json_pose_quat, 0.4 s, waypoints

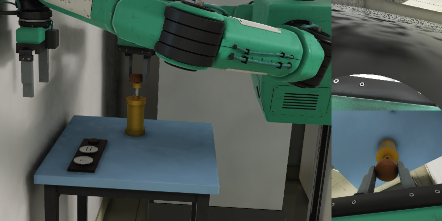R 470 -103 171, 0 1 -100, 93 -36 0, 42. L 639 352 260, 0 0 -100, 0 -100 0, 110. Camera 335 1450 557, 3 -95 -30, -100 -4 4
{"right": {"position": [0.470, -0.103, 0.171], "rotation": [0.004, -0.826, -0.564, -0.004], "gripper": 0.042}, "left": {"position": [0.639, 0.352, 0.260], "rotation": [0.001, 1.000, 0.000, -0.001], "gripper": 0.110}}

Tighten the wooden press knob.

{"right": {"position": [0.471, -0.102, 0.167], "rotation": [0.007, -0.892, -0.451, 0.000], "gripper": 0.032}, "left": {"position": [0.640, 0.353, 0.260]}}
